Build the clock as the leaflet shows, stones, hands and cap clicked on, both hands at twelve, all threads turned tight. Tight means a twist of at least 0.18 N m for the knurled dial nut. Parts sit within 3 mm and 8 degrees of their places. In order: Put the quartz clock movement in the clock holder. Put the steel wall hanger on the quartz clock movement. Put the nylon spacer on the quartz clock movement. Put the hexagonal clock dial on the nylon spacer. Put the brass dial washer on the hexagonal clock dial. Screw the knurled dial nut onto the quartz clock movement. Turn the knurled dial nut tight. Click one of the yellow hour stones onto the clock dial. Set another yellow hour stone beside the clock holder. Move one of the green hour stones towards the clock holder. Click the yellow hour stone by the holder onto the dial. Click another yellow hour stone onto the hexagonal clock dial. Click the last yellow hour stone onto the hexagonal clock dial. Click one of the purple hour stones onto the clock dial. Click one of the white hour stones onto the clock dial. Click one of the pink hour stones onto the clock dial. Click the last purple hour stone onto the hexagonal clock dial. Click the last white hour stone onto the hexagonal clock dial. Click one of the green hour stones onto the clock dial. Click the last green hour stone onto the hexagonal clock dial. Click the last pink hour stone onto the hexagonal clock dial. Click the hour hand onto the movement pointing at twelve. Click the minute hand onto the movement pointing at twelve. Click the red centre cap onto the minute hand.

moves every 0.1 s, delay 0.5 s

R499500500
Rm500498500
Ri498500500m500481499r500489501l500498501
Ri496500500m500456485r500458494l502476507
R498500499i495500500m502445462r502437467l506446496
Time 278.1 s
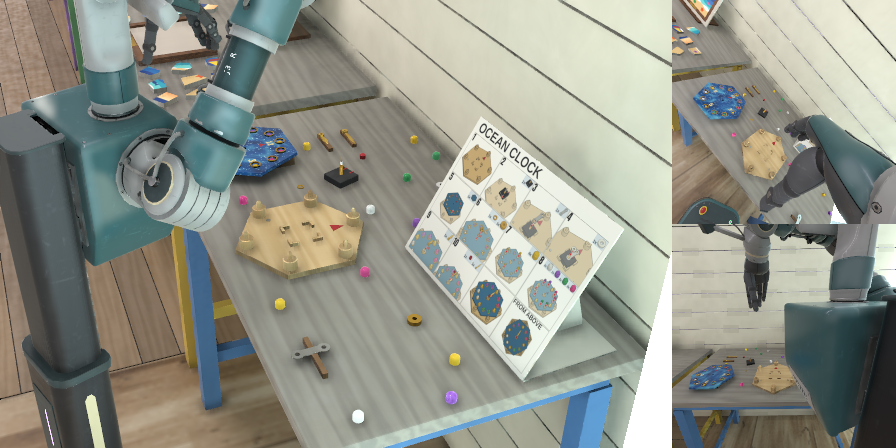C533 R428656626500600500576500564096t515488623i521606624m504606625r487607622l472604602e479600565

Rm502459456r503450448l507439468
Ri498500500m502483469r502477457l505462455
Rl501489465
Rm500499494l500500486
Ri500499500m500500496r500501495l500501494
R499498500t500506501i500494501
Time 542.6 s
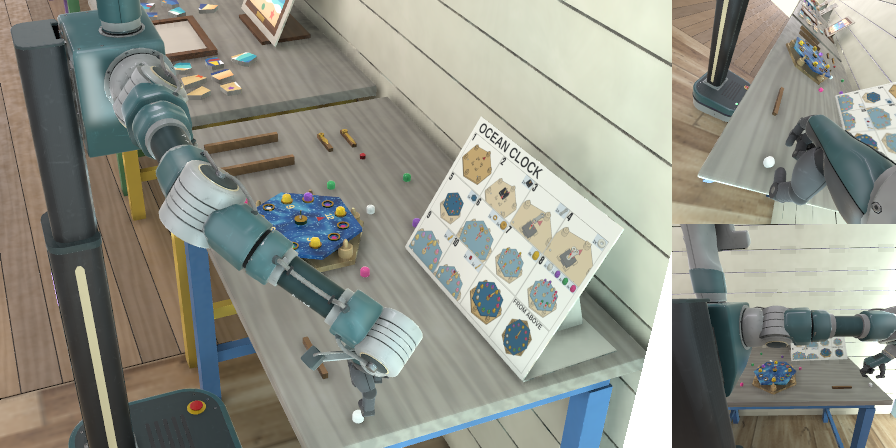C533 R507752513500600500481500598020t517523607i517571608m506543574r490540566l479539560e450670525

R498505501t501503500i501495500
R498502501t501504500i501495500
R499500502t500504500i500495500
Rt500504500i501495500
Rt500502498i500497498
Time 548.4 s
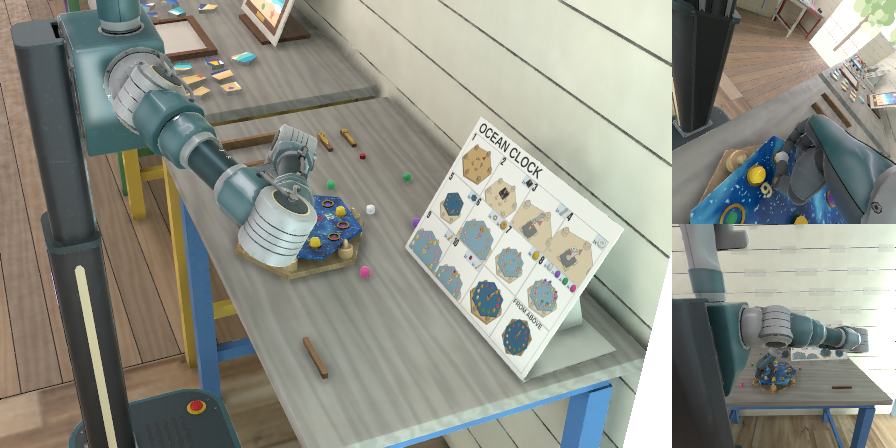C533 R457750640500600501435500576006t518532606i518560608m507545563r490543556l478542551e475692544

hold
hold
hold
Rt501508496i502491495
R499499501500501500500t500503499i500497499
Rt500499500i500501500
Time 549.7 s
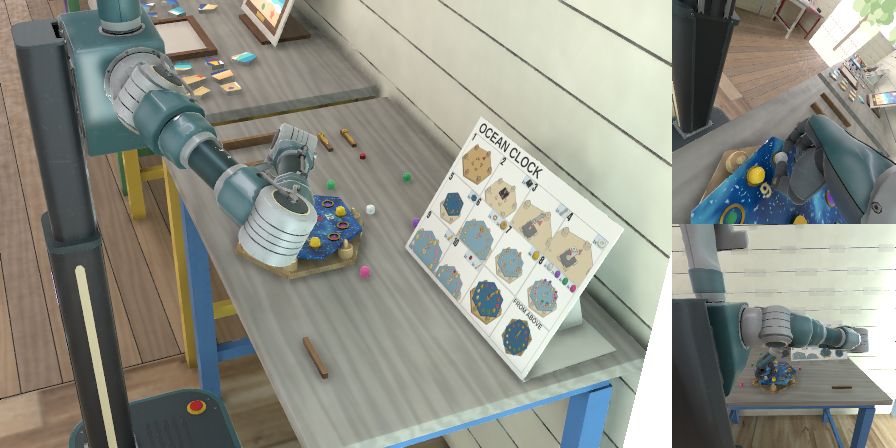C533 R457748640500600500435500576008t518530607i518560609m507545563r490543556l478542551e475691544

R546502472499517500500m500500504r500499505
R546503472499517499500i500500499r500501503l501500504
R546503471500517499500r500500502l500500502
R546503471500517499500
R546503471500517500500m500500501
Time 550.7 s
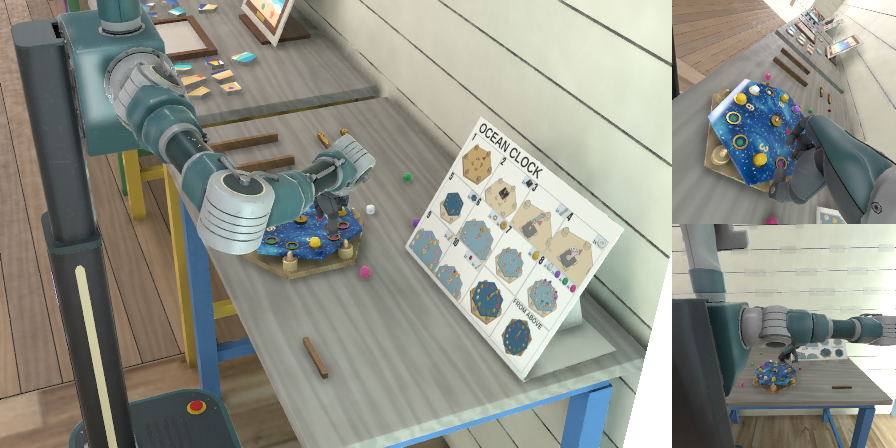C533 R495742618500600500476499597021t517522606i517572607m507543574r490540565l478539560e460676530

R502515499
hold
hold
R498499501500500500500
hold
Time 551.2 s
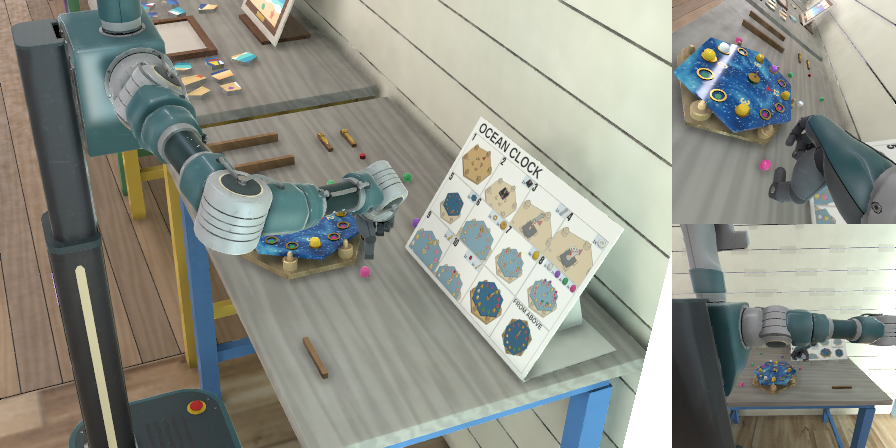C533 R511750608500600500496500600021t517522606i517572607m507543574r490540566l478539560e460677530

hold
hold
R498507501t500505500i500495500
R498514501
R498520500
R498520500i500496501
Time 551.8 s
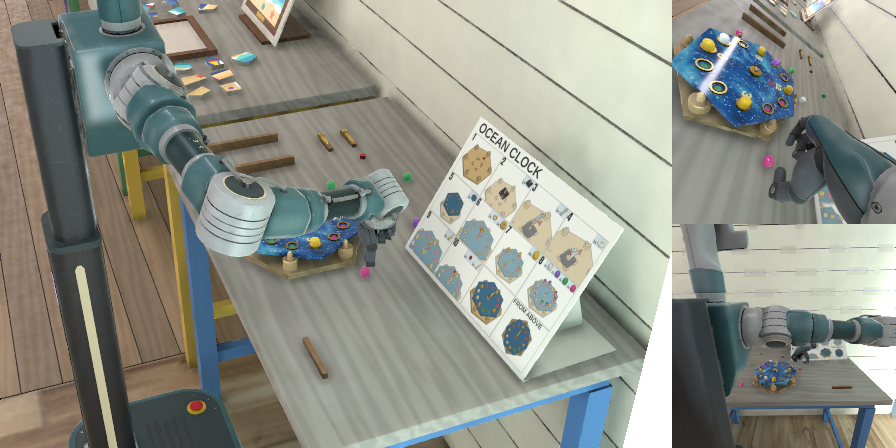C533 R511751608500600500496500600021t517522606i517572607m507543574r490540566l478539560e460677530

R498517500t500501500i500496501
R498512501t500502500i500495500
R499506501t501503500i501494500
Rt501504500i501495500
Ri501495500
Rt500501500i500499500
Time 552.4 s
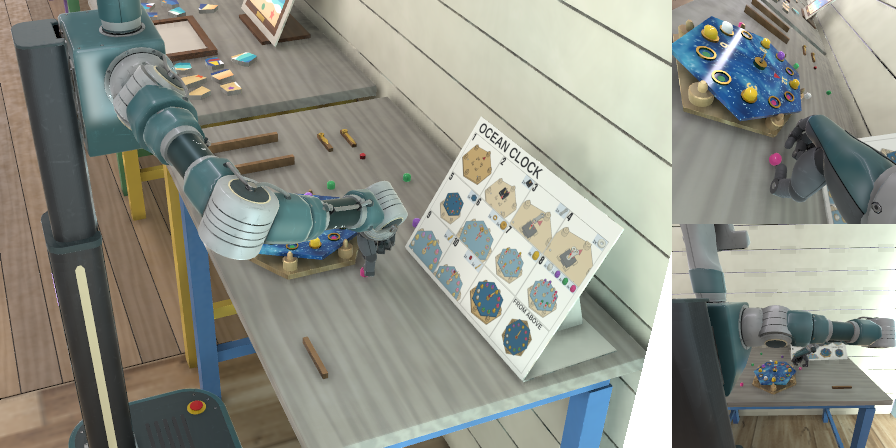C533 R511759608500600500496500600013t517527606i517566608m507543574r490540566l478539560e462680531

Rt500502499i501496498m500500499r500500499l501500499
Rt500506497i501493496m500500497r500500497l501500497
Rt501508496i502491495
Rm500500497r500500497l501500497
Rt501509496i502489495m500500497r500500497l501500497
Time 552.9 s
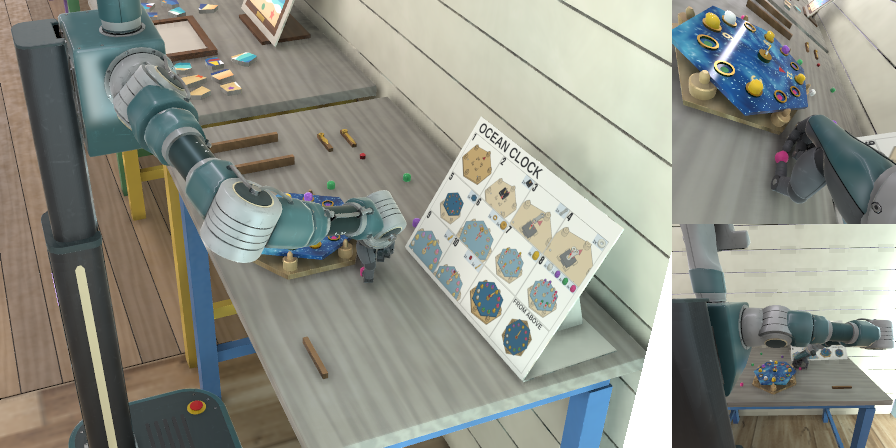C533 R511761608500600500496500600006t518530607i518560609m507543574r490540566l478539560e462681531

R499498501m500500497
R499491501m500500497r500500497l500500498
R498480501i501489494m500500497r500500497l500500498
R496467504500502500500
R492460509500505500500m500500497r500501498l500501498
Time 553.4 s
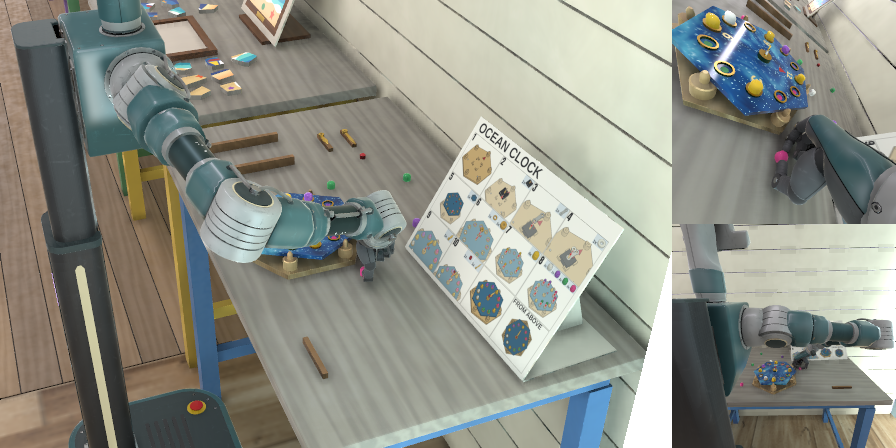C533 R511761608500600500496500600005t518532606i519560608m507543571r490540563l479539556e462681531

R484466517500510500500
R477477524500515500500
R473486529500518500500m500501498r500501499l500501499
R474490529501518500500
R478500524501514500500
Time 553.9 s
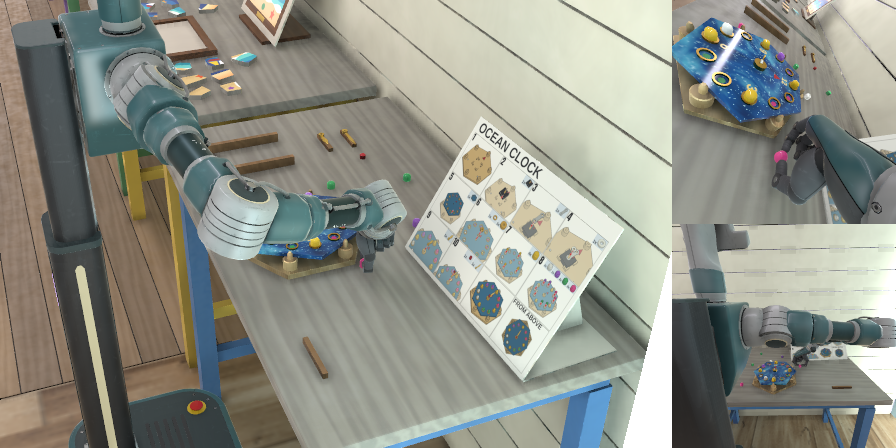C533 R510750610500600500499500600005t518532607i519559609m507543566r490540558l479539553e460677529

R483510517501510500500m500501499r499501499l500501500
R490516510500506500500
R495515504
R498510501
hold
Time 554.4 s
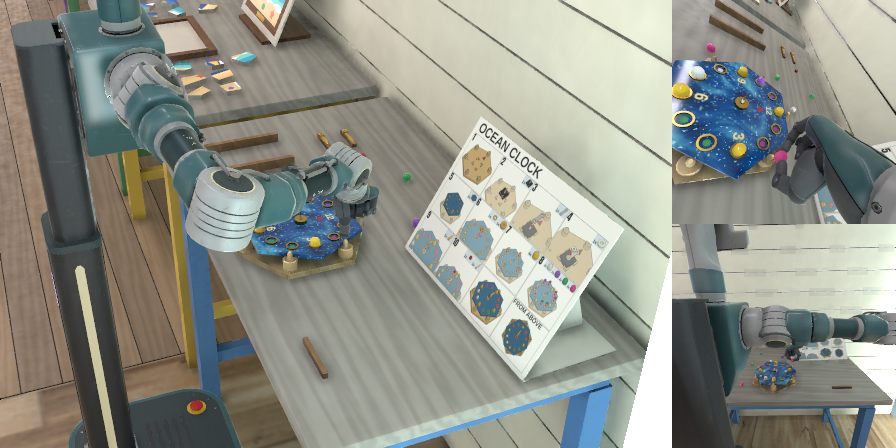C533 R499743621500600500524500597005t518532607i519559609m507544563r490541557l478541551e457674528

hold
hold
hold
hold
hold
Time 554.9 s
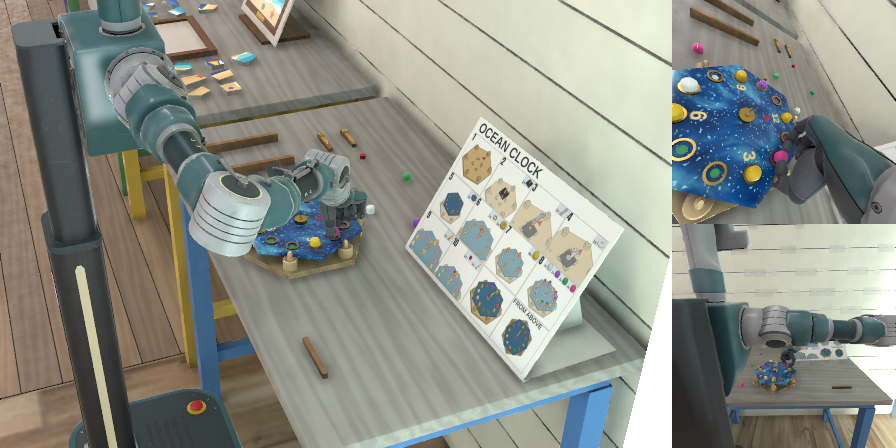C533 R496749624500600500531500595005t518532607i519559609m507545562r490542556l478542551e459677529

R499500501
R499501501
R499503501
R499505500
R498506500
R498507501
R498509501
R498511501
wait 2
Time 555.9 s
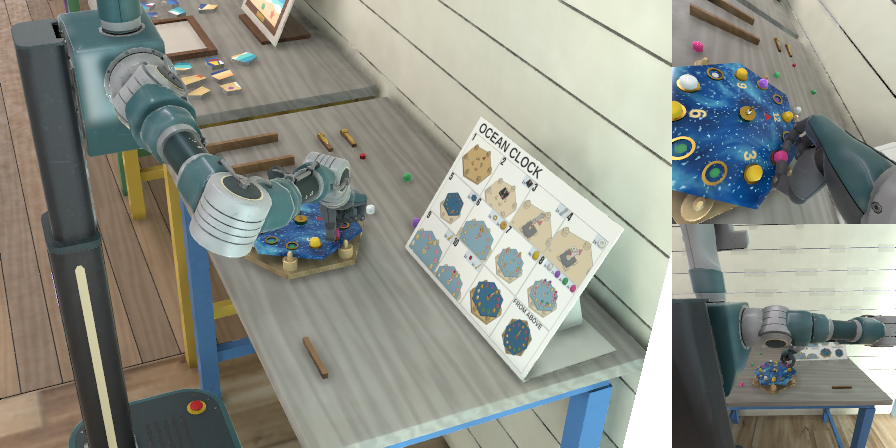C533 R496750624500600500530500595005t518532607i519559609m507545562r490542556l478542551e459677529

R499503501
R499498501
R499497501
hold
hold
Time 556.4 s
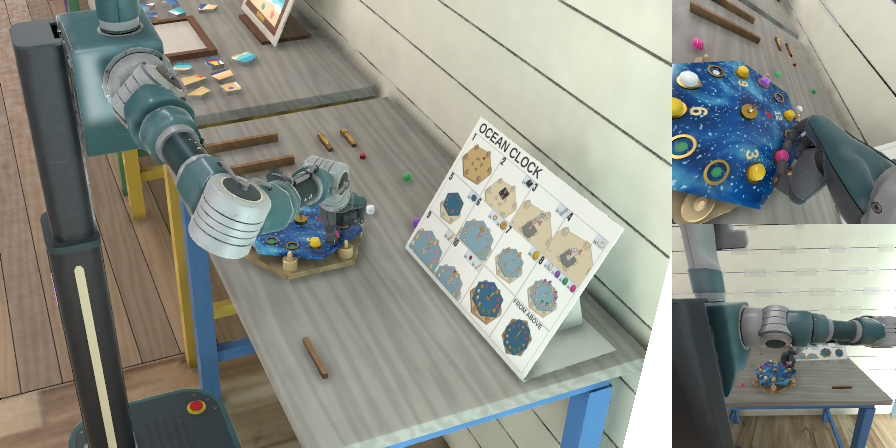C533 R496751624501600501531499595006t518532606i519560608m507545562r490542556l478542551e459678529

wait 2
Rt500507496i500492495r500501499
R499499501500501500500t500502499i500497499r500501500
Rt500499500i500501500r500499500
R499497500500500500500t500498500r500499500
R499487500t500497500i500502500
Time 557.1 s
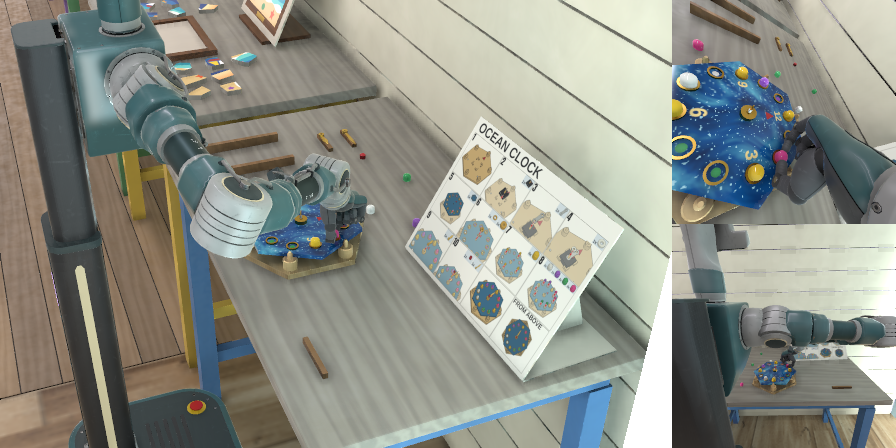C533 R496751624500600500530500595005t518532607i519559609m507545562r490542556l478542551e459678529

R500476501500501500500t500497500i500503500
R504475505500507500500t500495500i500507500m500499503r500499502l500499501
R509482509500514500500t499491501i499511499m500499506r500498503l500500503
R513492511500519500500t499494501i498508499r500499506l500499503e509504504
R514498511500520500500t499497499m500500506l501497504e512507508
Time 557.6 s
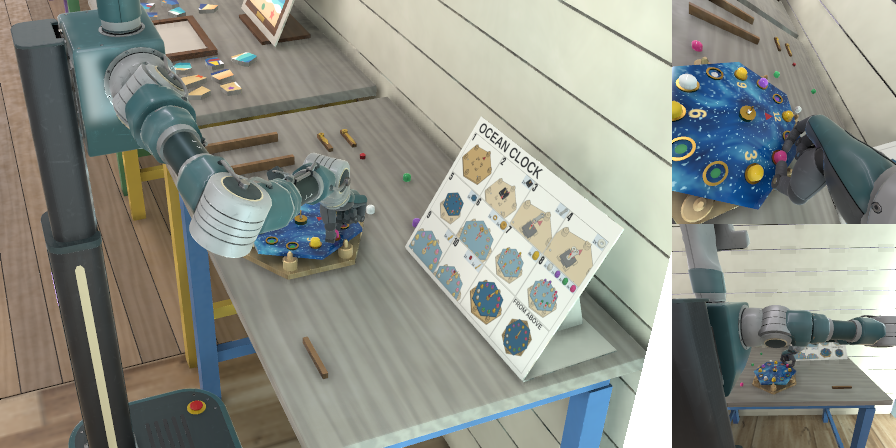C533 R496749624500600500531500595008t518530607i519561609m507545562r490542556l478542551e459677529

R514501511500521500500m500500506r500500503l501498505e513508508
R513503510500521499500m500499505r500500502
R514502510500520499500r500500502
R513503510500520500500r500500502l500500502
R514502511500520500500r500500502
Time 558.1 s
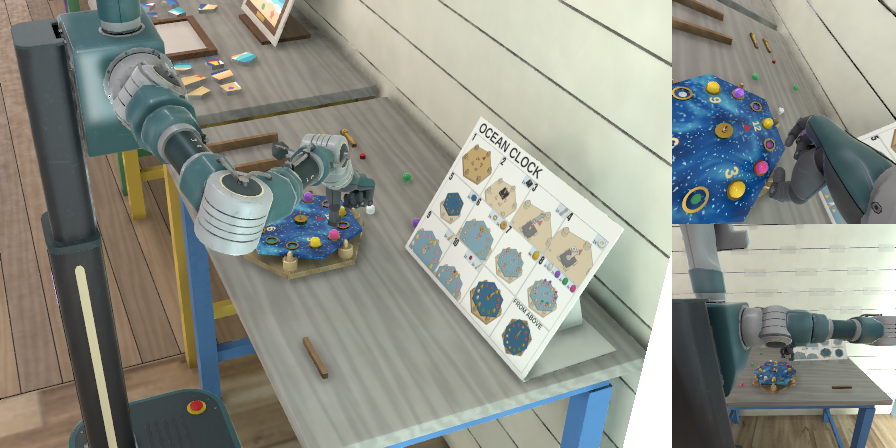C533 R501741627500600500552500585021t517521608i517572608m507544569r490540562l478540555e461677530

R514502511500521499500
R514502511500521499500r500500501
R514503510500521500500
R514502510499520500500
R514502510499520499500
